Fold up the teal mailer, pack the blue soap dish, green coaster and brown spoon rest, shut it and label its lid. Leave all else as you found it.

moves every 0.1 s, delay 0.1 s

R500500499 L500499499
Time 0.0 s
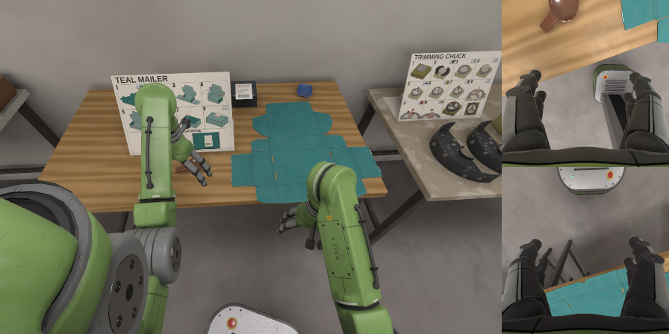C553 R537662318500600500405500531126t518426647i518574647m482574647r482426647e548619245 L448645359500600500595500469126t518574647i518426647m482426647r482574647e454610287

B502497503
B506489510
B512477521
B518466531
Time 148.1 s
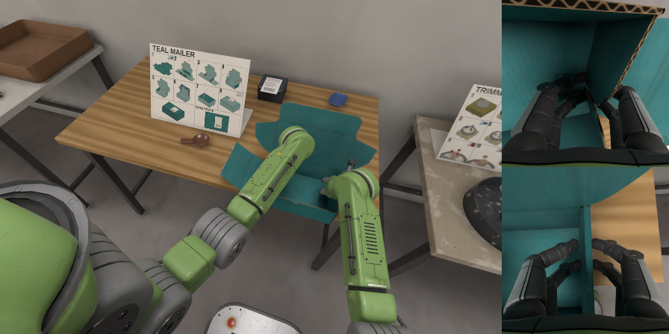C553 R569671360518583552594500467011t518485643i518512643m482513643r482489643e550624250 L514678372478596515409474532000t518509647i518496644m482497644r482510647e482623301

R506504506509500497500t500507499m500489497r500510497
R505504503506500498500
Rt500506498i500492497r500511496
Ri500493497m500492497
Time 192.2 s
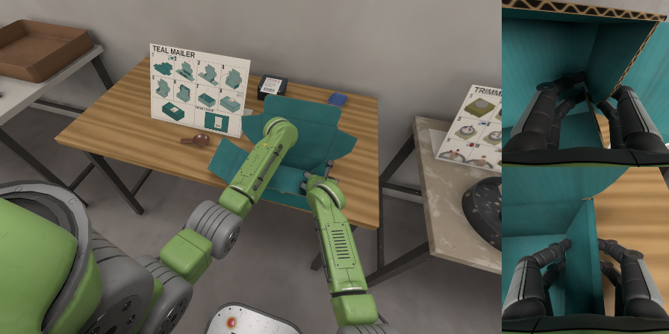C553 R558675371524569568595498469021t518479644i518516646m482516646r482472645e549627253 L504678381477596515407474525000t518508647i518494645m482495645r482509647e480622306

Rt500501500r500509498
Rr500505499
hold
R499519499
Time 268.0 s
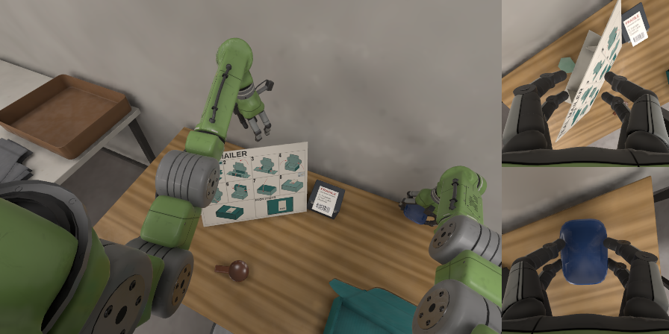C553 R649699353513598514573500432056t518463646i518535646m482538646r482457646e595607288 L500639396521598501547491412056t519536646i518464647m482465646r482535647e469592323

L491524503488519507500
L496526501488519507500
L499525500489517506500
L500515499494511504500
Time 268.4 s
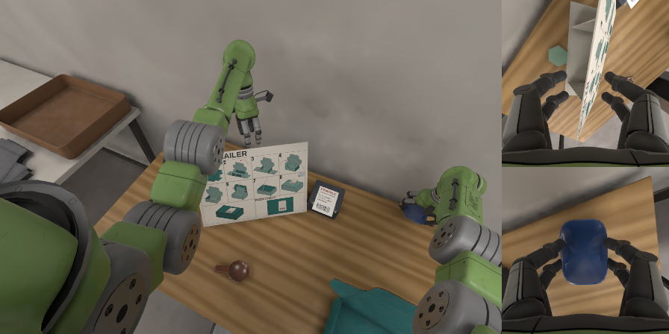C553 R649699352513598514573500432056t518463646i518535646m482538646r482457646e594607288 L497649397508597478522477405056t519536646i518464647m482465646r482535647e473586336

L499504498499504501500
hold
L498499497
hold
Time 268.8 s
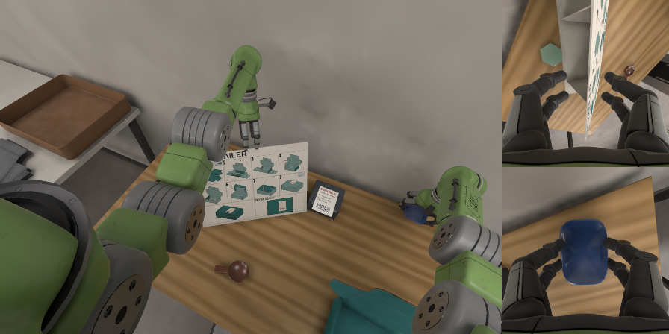C553 R649699352513598514573500432056t518463646i518535646m482538646r482457646e594607288 L496652397504597474516474405056t519536646i518464647m482465646r482535647e474586337

hold
hold
hold
hold
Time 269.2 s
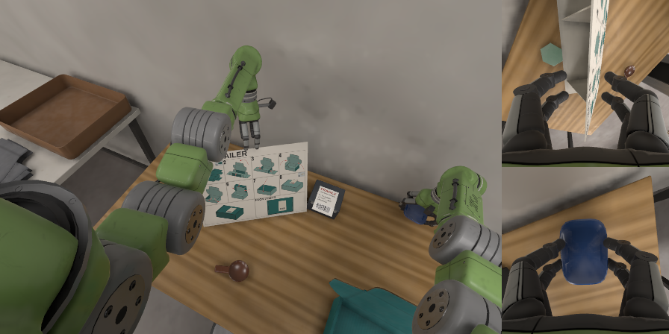C553 R649699352513598514573500432056t518463646i518535646m482538646r482457646e594607288 L497652397504597475516474405056t519536646i518464647m482465646r482535647e474586337

L497498497
hold
L498499497
hold
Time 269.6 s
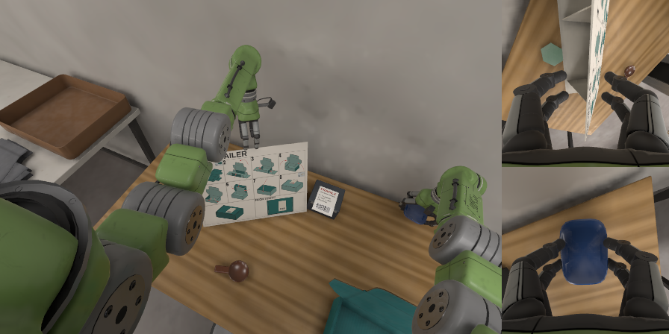C553 R649699352513598514573500432056t518463646i518535646m482538646r482457646e594607288 L496652397505597475516474405056t519536646i518464647m482465646r482535647e474586337

hold
L500506494t500495500i500506500m500505500r500494500
L500513490t500489500i500511500m500511500r500489500
L500517488t500488500i500512500m500512500r500488500
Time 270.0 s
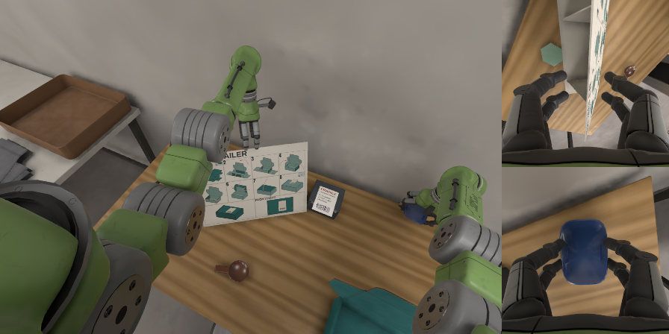C553 R649699352513598514573500432056t518463646i518535646m482538646r482457646e594607288 L497654396504597475516474405050t519533647i518467647m482467646r482533647e474588336

L500516489t500495499i500508499m500508499r500492499
L500517489t500499500i500501500m500501500r500499500
L500516490t500498500i500503500m500503500r500497500
L500510493t500490497i500513496m500513496r500487496
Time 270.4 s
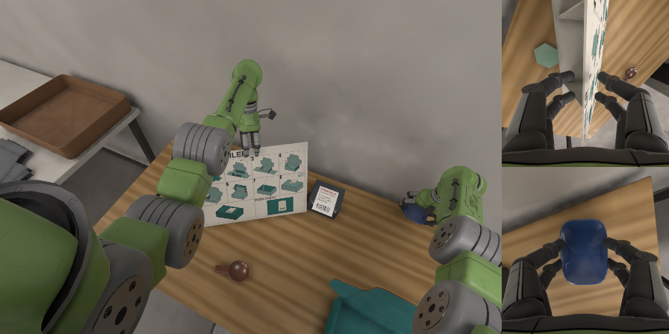C553 R649699352513598514573500432056t518463646i518535646m482538646r482457646e594607288 L497661392505597475516474405034t519525646i518476646m482476646r482524646e474594333

L499503496t500499500i500501500m500501500r500499500
Lt500501501i500498501m500498501
Lt500502502i500498502m500498502r500502502
Lt500497501i500503501m500503501r500497501
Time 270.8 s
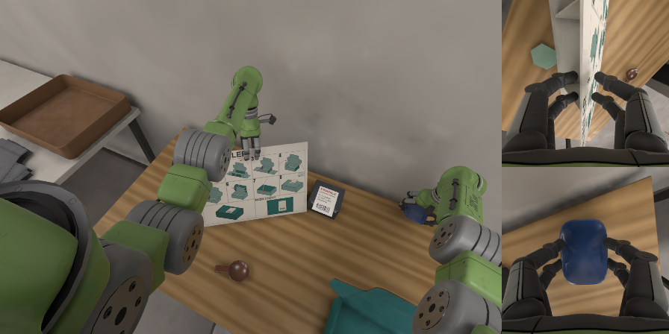C553 R649699352513598514573500432056t518463646i518535646m482538646r482457646e594607288 L497663391504597475516474405028t519522646i518479646m482479646r482521646e473595332

Lt500495500
Lt500495500i500505500m500505500r500495500
Lt500495500i500505500m500505500r500495500
Lt500495500i500505500m500505500r500495500
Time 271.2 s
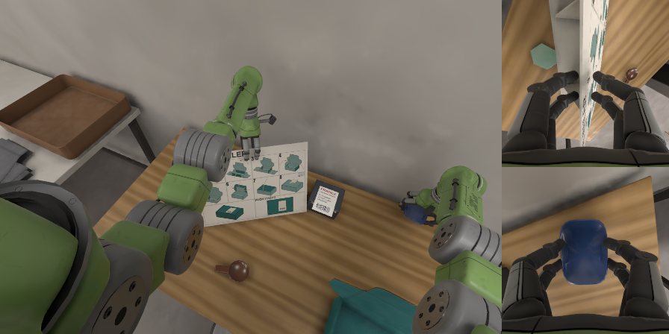C553 R649699352513598514573500432056t518463646i518535646m482538646r482457646e594607288 L497663391505597475516474405018t519517647i518483647m482483647r482517647e474595332

Lt500495500i500505500m500505500r500495500
Lt500495500i500505500m500505500r500495500
Lt500495500i500505500m500505500r500495500
Lt500495500i500505500m500505500r500495500
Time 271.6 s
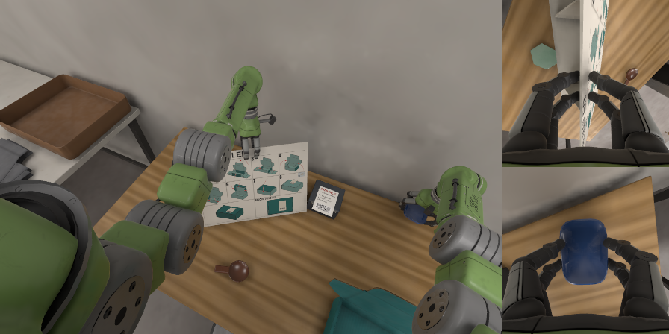C553 R649699352513598514573500432056t518463646i518535646m482538646r482457646e594607288 L497663391504597475516474405005t519510647i518489647m482489647r482511647e474595332

Lt500495500i500506500m500505500r500495500
Lt500498499i500502499m500502499r500498499
Lt500492496i500512494m500512494r500488494
Lt500484491i500522487m500523487r500478487
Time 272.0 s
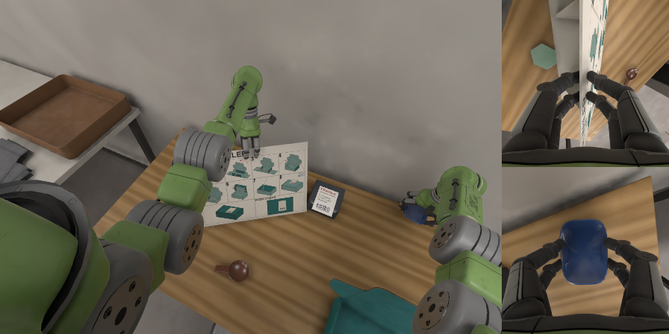C553 R649699352513598514573500432056t518463646i518535646m482538646r482457646e594607288 L497663391505597475516474405000t519508647i518492647m482492647r482508647e474595332

Lt500480489i500528483m500528483r500472483
hold
Lr500474485
Lt500482490
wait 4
L498497499
hold
hold
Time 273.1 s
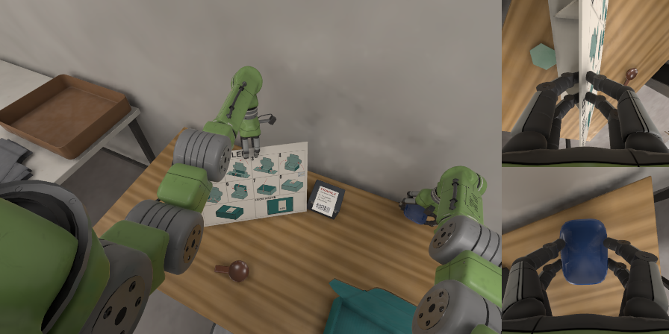C553 R649699352513598514573500432056t518463646i518535646m482538646r482457646e594607288 L497663391505597474516474405000t519506646i518493646m482493646r482506646e473595332

L499498498
hold
hold
Rr500527495 L500494491e501504495
L501490485e500509489
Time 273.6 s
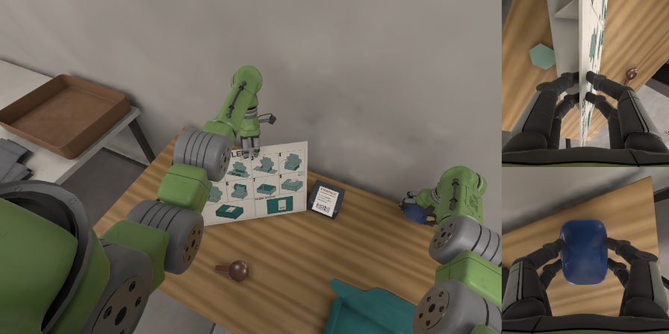C553 R649699352513598514573500432056t518463646i518535646m482538646r482457646e594607288 L497662390504597475516474405000t519506646i518493646m482493646r482506646e473596331

L502489482
L501488482
L501488481
L502489482
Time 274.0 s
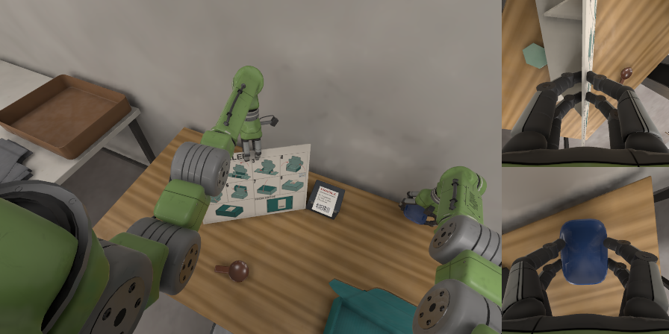C553 R649699352513598514573500432056t518463646i518535646m482538646r482457646e595607288 L498658383505597476516475405000t519506646i518493646m482493646r482506646e473598324

L502489483e501502490
L502487484
L501485486
L500485488
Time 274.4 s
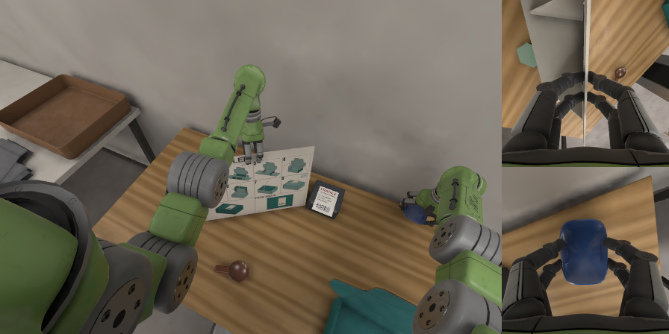C553 R649699352513598514573500432056t518463646i518535646m482538646r482457646e594607288 L500653377505597476516475405000t519507646i518494646m482494645r482507646e472597318

L499489492
L499495496
hold
hold
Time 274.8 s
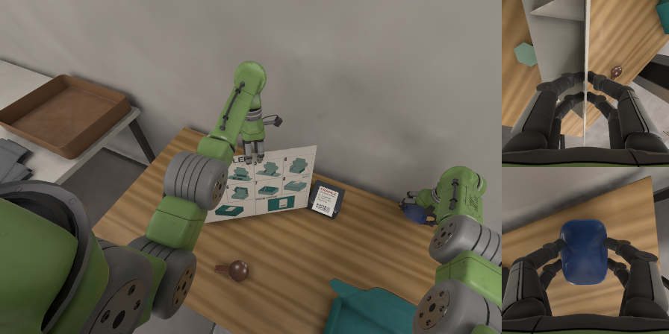C553 R649699353513598514573500432056t518463646i518535646m482538646r482457646e595607288 L500651375505597475516475405000t519507646i518494646m482494645r482507646e472595317

hold
hold
L499499498
hold
